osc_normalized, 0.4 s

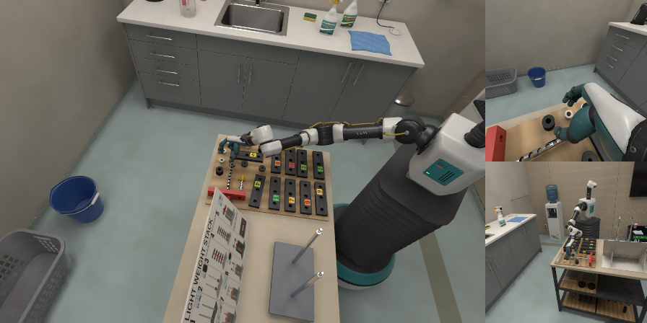R 509 -727 105, 53 -4 -85, -7 -100 0, 52, tips 15 14 124, 24 81 125, 6 80 125, -10 40 66, -22 39 60. Base. Camera 1032 -215 1048, -47 -37 -80, -69 72 7

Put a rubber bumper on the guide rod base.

[0.128, 0.009, -0.232, 0.000, 0.001, 0.013, -0.08, 0.000, 0.000, 0.000, 0.000, 0.000, 0.000, 0.000, 0.000, 0.000, 0.000, 0.000, 0.000, 0.000, 0.000, 0.000, 0.000, 0.000, 0.000]
